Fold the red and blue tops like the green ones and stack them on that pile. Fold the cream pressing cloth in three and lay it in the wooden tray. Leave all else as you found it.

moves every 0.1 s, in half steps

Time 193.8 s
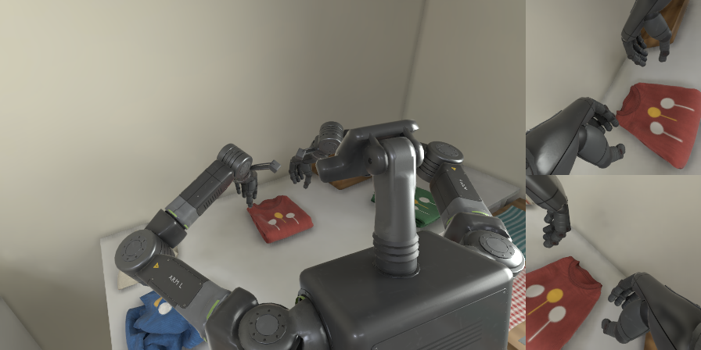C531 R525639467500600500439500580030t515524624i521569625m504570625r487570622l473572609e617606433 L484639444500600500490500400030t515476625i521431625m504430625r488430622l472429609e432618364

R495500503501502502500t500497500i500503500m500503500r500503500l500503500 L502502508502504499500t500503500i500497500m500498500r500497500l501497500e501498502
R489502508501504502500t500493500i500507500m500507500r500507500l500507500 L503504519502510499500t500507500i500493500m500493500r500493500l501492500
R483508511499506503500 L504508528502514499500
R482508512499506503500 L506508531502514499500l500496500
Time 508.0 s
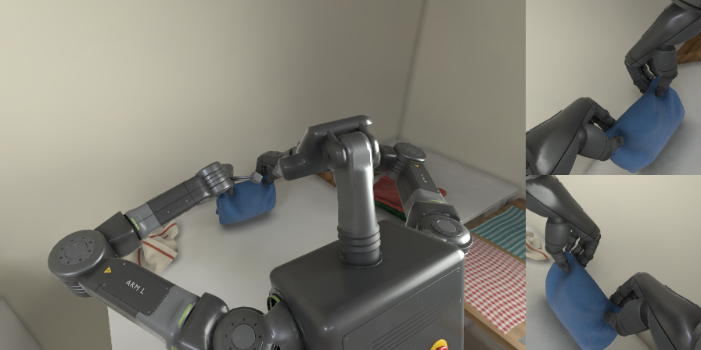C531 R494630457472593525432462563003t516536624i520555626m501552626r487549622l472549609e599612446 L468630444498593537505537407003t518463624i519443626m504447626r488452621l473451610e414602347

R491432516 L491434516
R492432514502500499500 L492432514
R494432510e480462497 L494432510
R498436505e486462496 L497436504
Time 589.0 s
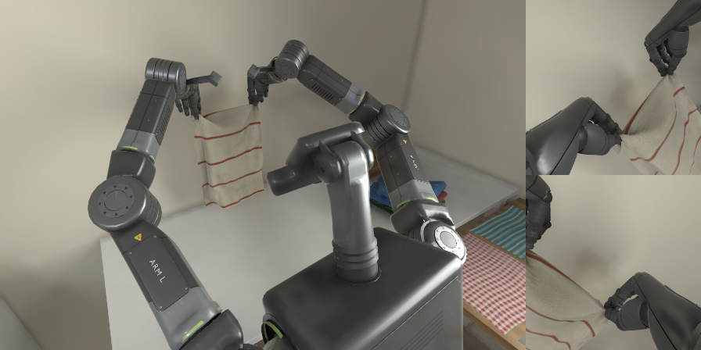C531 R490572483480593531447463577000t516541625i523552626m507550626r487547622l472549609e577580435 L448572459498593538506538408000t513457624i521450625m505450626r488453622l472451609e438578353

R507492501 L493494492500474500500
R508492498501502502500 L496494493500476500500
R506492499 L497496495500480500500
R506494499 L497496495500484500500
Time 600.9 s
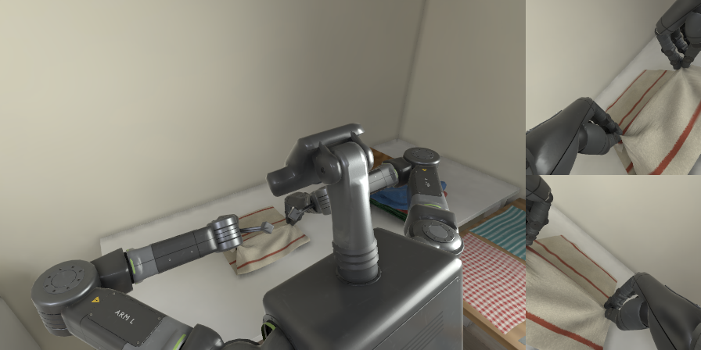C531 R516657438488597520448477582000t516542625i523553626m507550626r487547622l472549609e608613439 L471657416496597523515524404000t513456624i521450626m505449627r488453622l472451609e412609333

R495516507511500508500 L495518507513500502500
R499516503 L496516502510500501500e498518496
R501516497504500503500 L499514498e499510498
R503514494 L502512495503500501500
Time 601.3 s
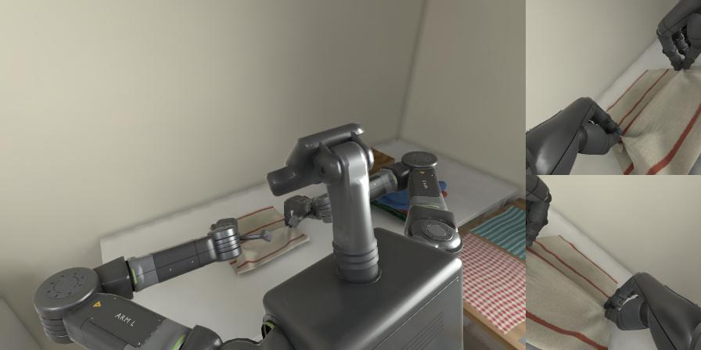C531 R515661440484595525449470580000t516541625i523553626m507550626r487547622l472549609e608616439 L470661417495595530515531406000t513456624i521450626m505449627r488453622l472451609e412612333

R504514491 L503514494
R506512490 L504512491
R507512487 L506512490
R505508488 L506510490
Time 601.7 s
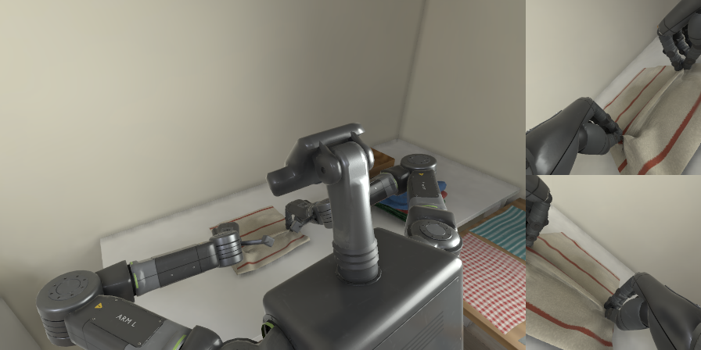C531 R515664438483595526449470580000t516542625i523553626m507550626r487547622l472549609e608618439 L471664416495595531515531406000t513456624i521450626m505449627r488453622l472451609e412615333

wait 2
L499498498
hold
Rt504536481 Lt506467482i497522489m500512493
R500498500499500498500t503524488i497486494m497496496r500506501l499505501 L499498498497504499500t505479489i499510496m499505496r499494501l499494501
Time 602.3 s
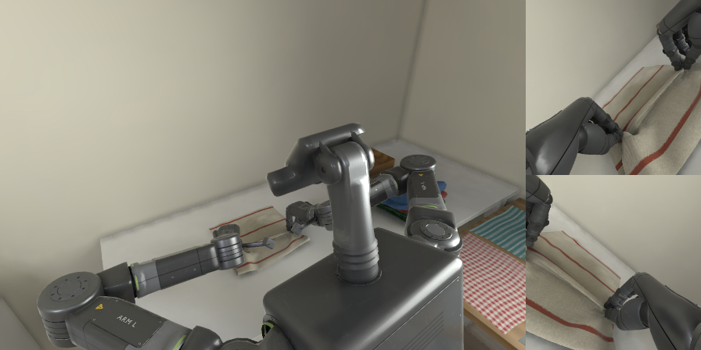C531 R516665438483595525449470580000t516541625i523553626m507550626r487547622l472549609e608619439 L471665416495595530515531406000t513456624i522450626m504449627r488453622l472451609e412615333

R500498500496502497500t500500497i498503498m498509499r499517502l499512501 L497498499496510500500t503502498i500494500m499491498r499484501l498487501
R498498501493502495500t499482500i498516499m499519501r499525502l499522500 L497498499493516499500t502520501i500480500m500484500r499477500l499480501
R496498502491500496500t500478501i499518499m499516500r500517500l501519500 L497498499491520500500t502524501i499480500m501486499r500483499l501481499
R497498504490500494500t500480501i499517499m499515500r501507498l501511499 L500498500489524501500t501522502i499482499m501487500r501490499
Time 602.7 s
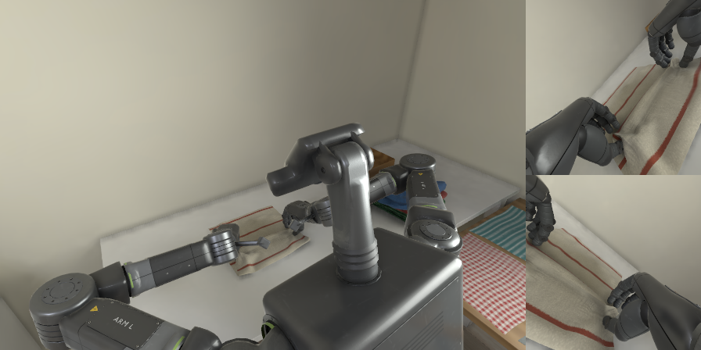C531 R515665438486597521449475582026t515527624i521569626m505567625r487570623l471571610e607618439 L471665416498597526504526403026t515474624i522432626m504434625r487431622l472430610e411613331

R498498505489502492500t500492500i500506499m499506499r501503498l502505499 L498498501488526502500t500508500i499493499r501496499e500468491
R497500504489502492500t500495500i500501500m500503500l501502499 L498498501487528500500i500498500m500496500
R497500504489502492500 L496498500487528500500i500501500l500499500
R498500501489500492500 L498498501488526499500
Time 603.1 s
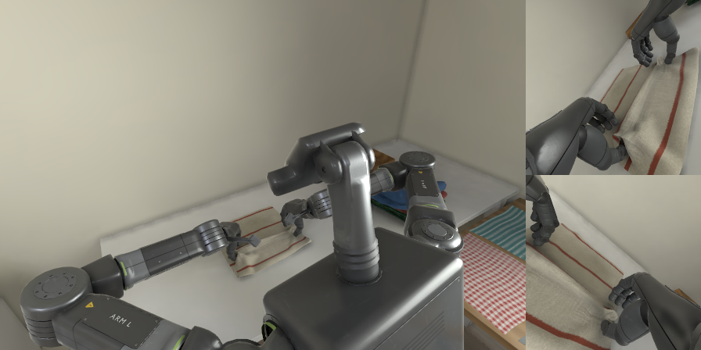C531 R515665439492599513449484584035t515522624i521572625m504572625r487572622l473574609e606616440 L470665416501599517486517402035t515478624i521428625m504428625r488429621l472426609e411608329

R499500503490500494500 L498496501488522499500i500501500
R498498501493500495500 L500496500491518500500
R499498503494502497500t500499501 L500496500493516499500
L499498498496510500500
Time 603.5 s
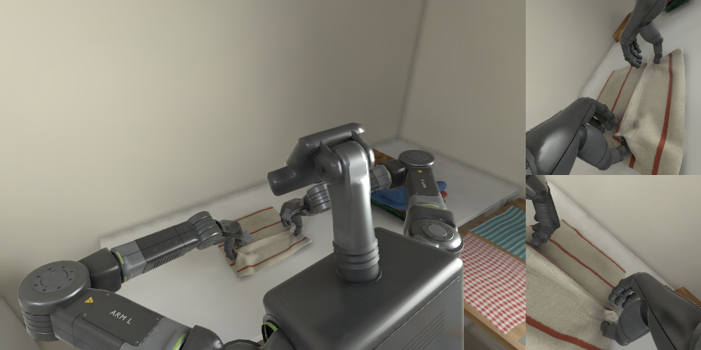C531 R515666439495600508449491585036t515521624i521572625m504572625r487572622l473574609e606615440 L470665416503599510474511404034t515478624i521429625m504428625r488429621l472426609e411604329

Rt500501500 L499498498
hold
Rt500502500
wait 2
R500476500499500498500t500503500i500498500m500498500r500497500l500497500 L501478497498494501500t500498500i500502500m500503500r500502500l500503500
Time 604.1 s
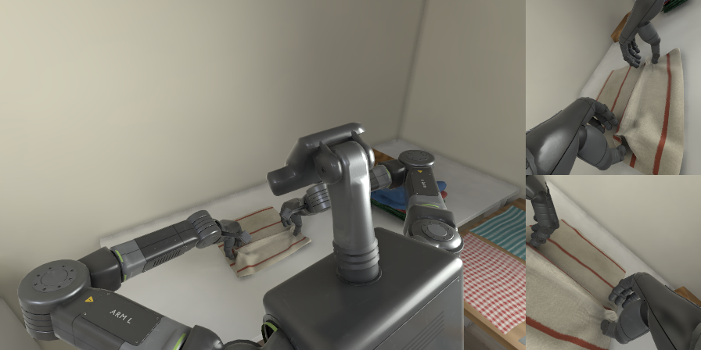C531 R515665439495600508449491585034t515522625i521572625m504572625r487572622l473574609e606615440 L470665416503599510474510404034t515478624i521429625m504428625r488429621l472426609e412604329

R501456502t500505500i500495500m500496500r500495500l500495500e500474500 L499458498496488502500t500495500i500504500m500505500r500504500l500505500
R502438504499498498500m500495500e504464498 L497440499496482502500i500504500e510462501
R505436504499498498500t500505499i500498500m500499500r500495500l500496500 L496438497496478500500t500499500i500501500m499500500r500503500e510458501
R506432506497496499500t501514496i500494498m500497499r500495500l500496500 L494434497497474499500t501492498i500504499m500502499e511458499
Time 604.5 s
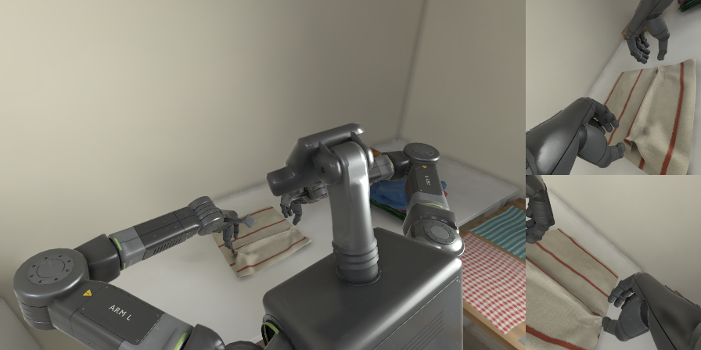C531 R516654440496600507448492585024t515528624i521567625m504568625r487566622l472568609e606610440 L469654416501600507486508401027t515474624i521432625m504432625r488433621l472431609e413597329

R509432509497494499500t499500500i500499500m500499500r500501500l500501500 L491434496497470499500t500499500i500501500m500501500e510460497
R511430512499494498500t499497501r500502500l500502500 L486432496498468501500t500494499i500503500m500502500e512456498
R512432514499494498500t499493502l500502500 L484434495498466501500t501487496i500507498m500504499
R513438516499492498500 L481438494498466501500t500502501i500499500m500500501
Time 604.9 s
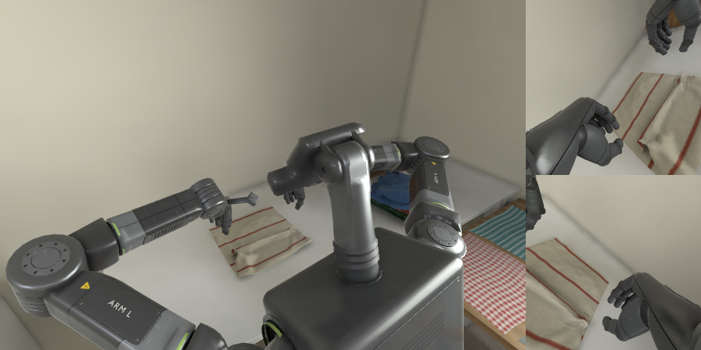C531 R518641443497600505444494583023t515528624i521566625m504566625r487567622l472569609e610604438 L466642415500600506508506401012t516464622i521438624m504435624r488433621l472431609e415589328

R514446517500492500500 L480446493500468500500i500497501m500499501
R514456517500494500500 L480456493500472500500t499509503m500498501
R515464515500496500500 L480466493498474501500
R514474513499496498500 L481474494498478501500
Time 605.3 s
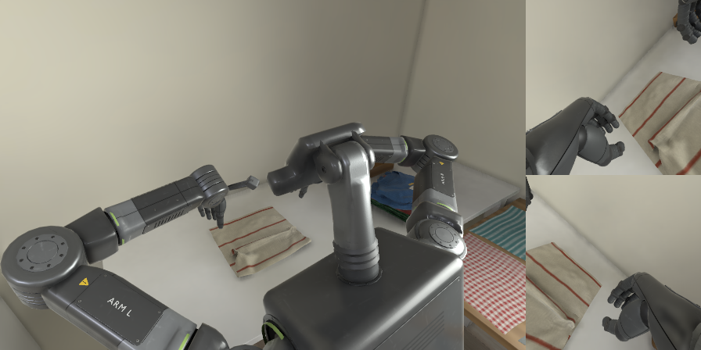C531 R520634446497600505441495580024t515528625i521566625m504566625r487567622l472569609e613603436 L463634414499600505527506404023t515472625i521433626m504434626r488433621l472431609e417584328

R511482512500496500500 L484480495500482500500
R507488508 L491488496500488500500
R503494501500498500500
hold
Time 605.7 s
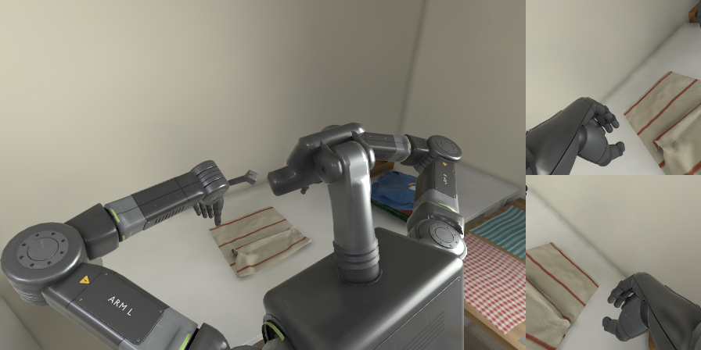C531 R522632448497600504439495579024t515528625i521566625m504566625r487567622l472569609e615603435 L461632414498600505533505406024t515473625i521433626m504434626r488433621l472431609e418582327

L499498498
R499498498
R491502505500502500500t500503499r500498500l500498500 L497502506t500498500i500502500m500502500r500502500l500502500
R477510517t501508498i500497499m500499499 L495510523500498500500e506504519
R465520528499504498500t500503500i500499500m499500500 L488518541499496498500e512508535
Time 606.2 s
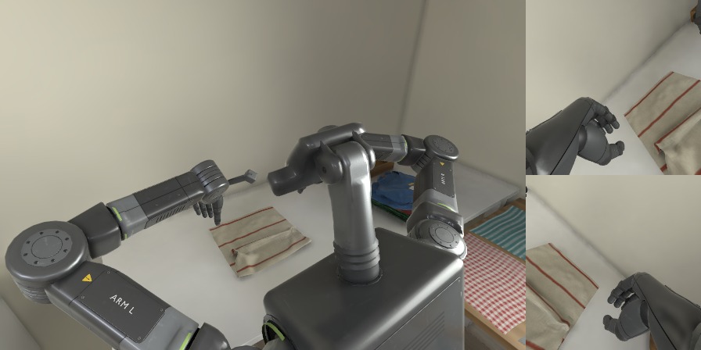C531 R519633450497600504440495580018t515532623i521565625m504566625r487565622l472567609e614603436 L460633417498600505534505406021t515471625i521435626m504435626r488435621l472433609e418582329

R458528536499504498500t501507498i500496499m500498499 L485526552497494499500e512510539
R454532541500506500500t501512496i500494498m500497499 L483532557497494499500e513518545
R450540543500506500500t502517495i500491498m500495499 L484540559500492500500e516522550
R450548543497508499500t501510497i500495499m500497500 L485550560499492498500e518526554
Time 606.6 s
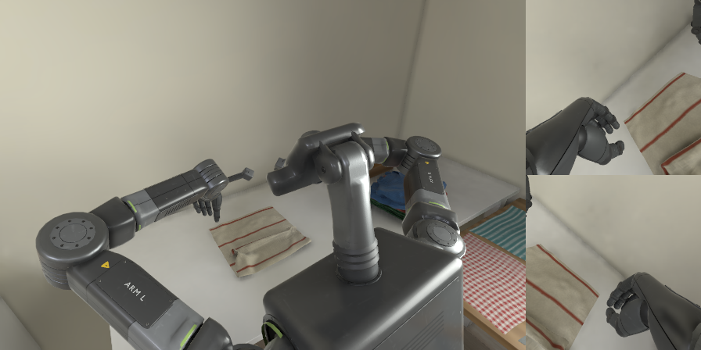C531 R510641459498600503443497582000t517545620i521558623m504562624r487565622l472567609e605605439 L457641428499600503539503408020t515471625i521435626m504436626r488435621l472433609e421585337

R450556543497508499500t499486504i500505502m500501502e450516516 L482556560499490498500
R455562538499508498500 L483560557497490499500
R461562533500508500500m500502501 L485562552498490501500
R468564524499508498500 L486564542498490501500
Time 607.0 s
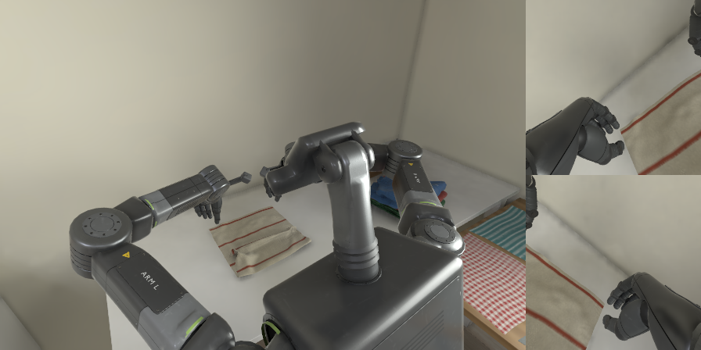C531 R502653466499600501448499585019t515530624i521564625m504564625r487565622l472567609e596608442 L454653439499600501544501410020t515471625i521435626m504436626r488435621l472433609e425591347

R475560521497508499500 L489562533499490498500
R482554512500508500500 L492554523499492498500
R493548504500506500500 L496550509
R497536499e492512502 L498536501
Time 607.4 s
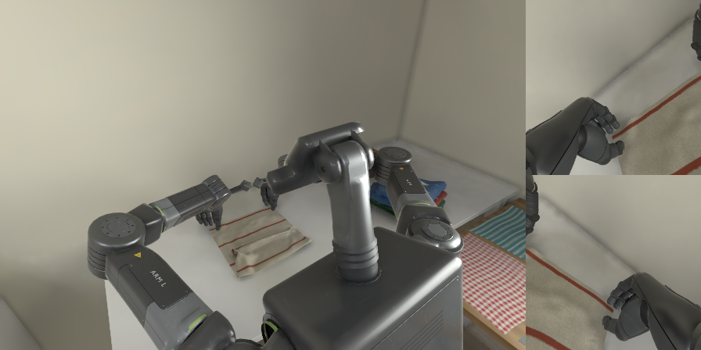C531 R499664469500600500451500587020t515529624i521564625m504564625r487565622l472567609e591614443 L452664444500600499548499412020t515471625i521435626m504436626r488435621l472433609e427598353

R502518499 L501518497
hold
R501496497
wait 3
R499498498
R499502498 L501502497
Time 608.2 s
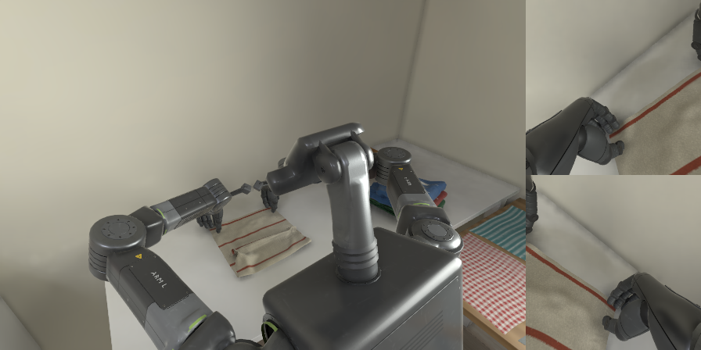C531 R499666469500600500452500587020t515529624i521564625m504564625r487565622l472567609e591614443 L453666444500600500548500412020t515471625i521435626m504436626r488435621l472433609e427600353

R501504497
R501506497 L501504497
R501504497 L499504498
R501506497 L499504498
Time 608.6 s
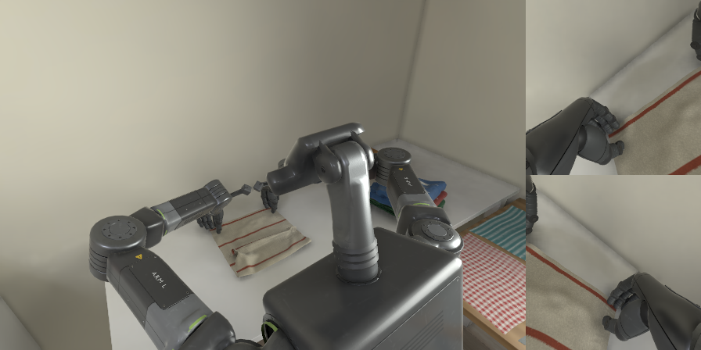C531 R499666469500600500452500587020t515529624i521564625m504564625r487565622l472567609e591614443 L453667444500600500548500412020t515471625i521435626m504436626r488435621l472433609e427600353

Ri500501500 L499504498
hold
hold
Rt500504500i500496500m500495500r500494500l500495500 Lt500495500i500506500m500505500r500504500l500505500
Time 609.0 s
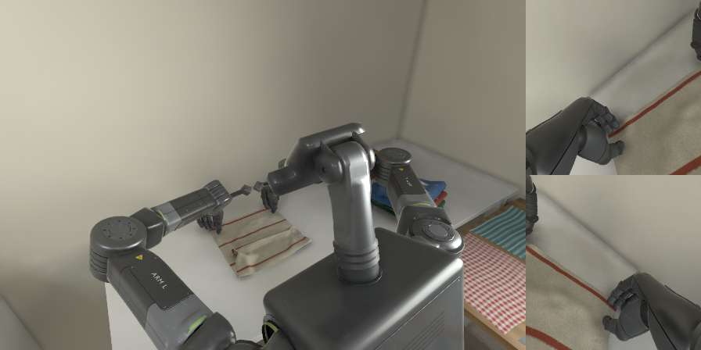C531 R499666469500600500452500587020t515529624i521564625m504564625r487565622l472567609e590614443 L453667444500600500548500412019t515471625i521436626m504436625r488435621l472433609e427600354

hold
Ri500496500m500495500r500494500l500495500 Lt500494500i500506500m500505500r500504500l501505500
Rt500504500i500496500m500495500r500494500l500495500 Lt500494500i500506500m500505500r500504500l501505500
Rt500504500i500496500m500495500r500494500l500495500 Lt500494500i500506500m500505500r500504500l500505500
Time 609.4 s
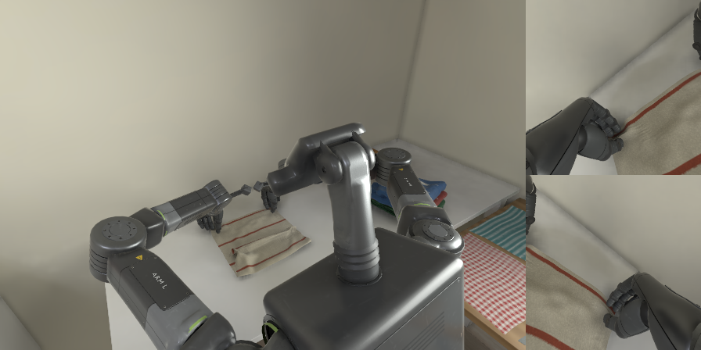C531 R499666469500600500452500587009t515534624i521559625m504557625r487557622l472560609e590614443 L453666444500600500548500412007t515465625i521444626m504443626r488441621l473440609e427601354

Rt500504500i500496500m500495500r500494500l500495500 L499502498t500493500i500506500m500505500r500504500l500505500
Rt500504500i500496500m500495500r500494500l500495500 Lt500493499i500506499m500506499r500504500l500505500
Rt500504500i500496500m500495500r500494500l500495500 Lt500491499i500507499m500506500r500504500l500505500
R501504497t500505500i500496500m500495500r500495499l501495500 Lt500492499m500506500r500504500l500505500
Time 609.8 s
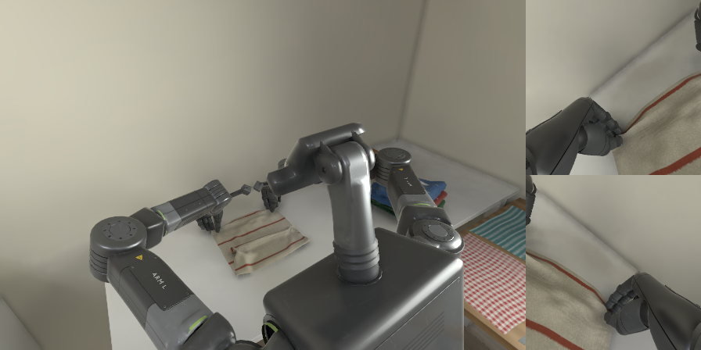C531 R499666469500600500452500587000t515537624i521554625m504551625r487549622l472554609e590614443 L453666444500600500548500412000t515462626i522447626m504448626r488446621l472446609e427601354

Rt500505500i500495500m500495500l501495500 Lt500497499m500506500r500504500l500505500
Rt500505500i500495500 Lt501483493i498510496m501505497r500507500l500504500
Rt500506500i500495499 L500504496t503468486i498517493m501508495
Rt500507499i500495498l500499500 Lt505457478i497522489m501510493
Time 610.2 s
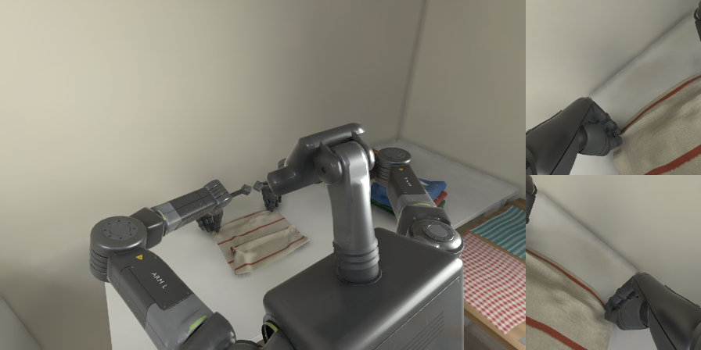C531 R498666469500600500452500587000t515540626i521551626m504548626r487547621l473550609e590614443 L453666444500600500548500412000t514461625i517447626m504450625r488452621l472451609e427600354

Rt501510496i499494498m500496498
Rt503523489i498489495m501493496
R502504499t505534482i498482492m501490495 Lm502506497
Rt506535481i498480490m501490495
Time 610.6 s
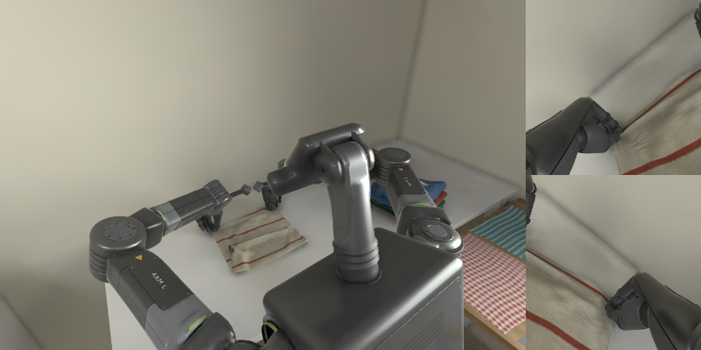C531 R499666469500600500452500587000t514545623i520551626m506546625r487547621l473549609e590614443 L453666444500600500548500412000t514453624i523446627m504457622r488453621l472451609e427600353

R502504499m500490494
Ri498478489 Lt506468481
L501504497
Rt505532482i497479490
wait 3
R503498496500500500500 L502496495500500500500
R503492494503500501500 L503490494503498501500
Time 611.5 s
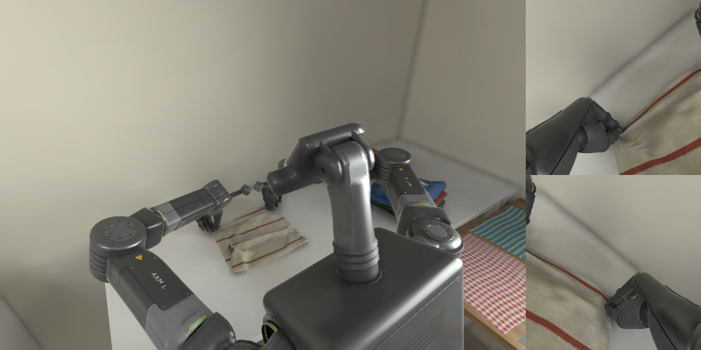C531 R499666469500600500451500587000t515546623i521551626m506546625r487547621l473549609e591614443 L453666443500600500548500412000t514452623i523446627m504456622r488453621l472451609e427600353

R505484493504500503500 L504482491504498503500t506469482
R506476490505498502500 L505474488506500503500
R507470487506498503500 L506472485506500503500
R506470485506500503500m499490494 L506472485506500503500
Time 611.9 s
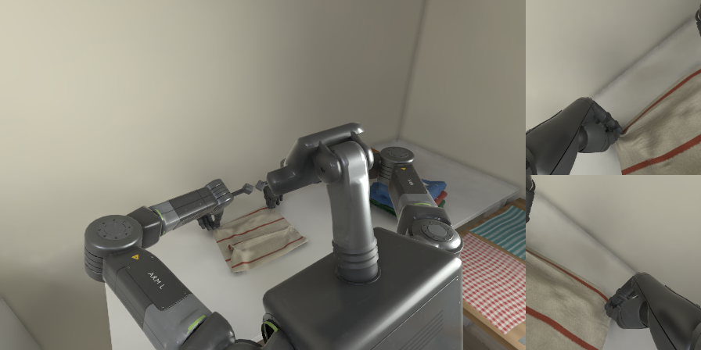C531 R500664468499600503451497587000t515546623i521551626m506546625r487547621l473549609e593613443 L453663442498600503549503413000t514451623i523446627m504456622r488453621l472451609e426598352

R507470483509500504500 L508470485507498505500
R510470481510500506500 L510468481510500506500
R512468475513500507500t506531482 L513468477513500507500
R515470474513500507500t501495501i500499499m500504500r500504500l500504500 L513470473513500507500
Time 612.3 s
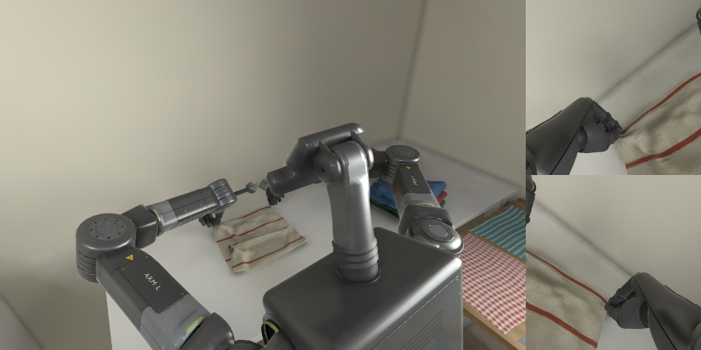C531 R501657464494599510451488587000t514547623i521551626m504546625r487547621l473549609e596612442 L455657439494599510549512413000t514451623i523446627m504455622r488453621l472451609e425595349

R514474472513500507500 L514474472513500507500e494484485
R514478472511500508500t501498501i500498499l500503500 L514478472510500506500e497480486
R514480472510500506500t502516493i499489495m500497498 L514482472510500506500
R513482473509500504500t501511496i499492497m500498499 L514486472509500504500
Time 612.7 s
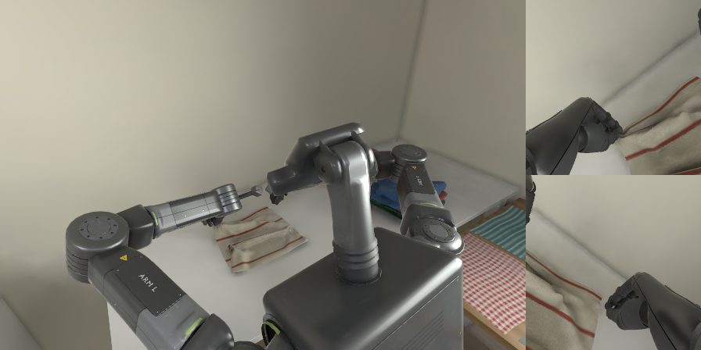C531 R504653460490598518452479585000t514545623i522552626m504549625r487551621l473553609e600611441 L458652434490598518548520415000t514451623i523446627m504455622r488453621l472451609e424592346

R513488473506500503500t501501499i499497499m500501500 L513488474507500505500
R513490477506500503500t501499500i499497499 L513490477506500503500
R511492478506500503500 L511492478506500503500
R510492481506500503500e508494498 L509494479505500502500
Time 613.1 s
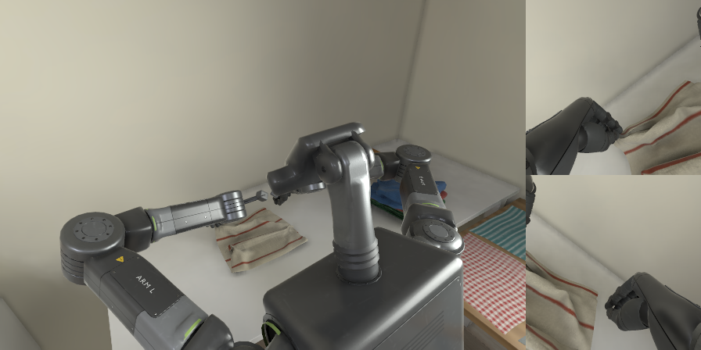C531 R506651455487597523453474584000t514545623i522553626m503550625r487551621l473553609e602612441 L460651430487597522547526416000t514451623i523446627m504455622r488453621l472451609e423591344

R506496485i500497499 L506494485
Rt500501499
hold
hold
hold
